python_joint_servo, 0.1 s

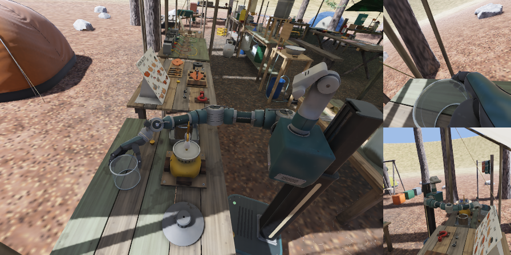R joints 81 1 -79 44 -68 36 -155, 696 243 832, -26 78 -58, 95 32 0, 96, tips 15 -9 123, 21 113 119, 5 111 122, -13 109 120, -28 107 100. Torso joints 481. Camera 329 628 1441, 19 -76 -62, -95 -30 8
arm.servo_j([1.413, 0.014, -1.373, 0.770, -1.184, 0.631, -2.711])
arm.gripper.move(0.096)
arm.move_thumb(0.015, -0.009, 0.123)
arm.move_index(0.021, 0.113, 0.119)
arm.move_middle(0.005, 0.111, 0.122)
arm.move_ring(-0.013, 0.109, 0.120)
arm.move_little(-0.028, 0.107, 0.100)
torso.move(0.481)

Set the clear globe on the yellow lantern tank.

arm.servo_j([1.432, 0.015, -1.374, 0.774, -1.185, 0.642, -2.692])
arm.gripper.move(0.091)
arm.move_thumb(0.015, 0.013, 0.126)
arm.move_index(0.021, 0.102, 0.122)
arm.move_middle(0.004, 0.100, 0.124)
arm.move_ring(-0.013, 0.107, 0.121)
arm.move_little(-0.028, 0.107, 0.101)
